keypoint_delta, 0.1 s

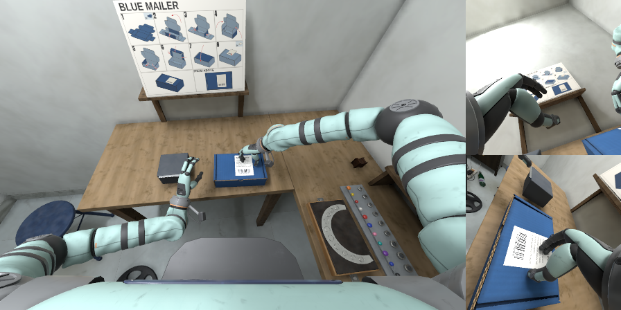R 69 583 394, 5 100 -3, -89 6 45, 42, tips 13 11 104, 18 66 105, 4 65 105. L -124 502 316, 39 26 88, 19 92 -35, 49, tips 13 -8 104, 18 -70 106, 4 -71 105. Base. Head 0 52. Camera 661, 0 80 59, 100 0 0

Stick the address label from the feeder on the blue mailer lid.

R500504514505498497497500502t500500500i499504501m498506501 L500500501501505498499497501t500500500i500500500m500500500 B500500500
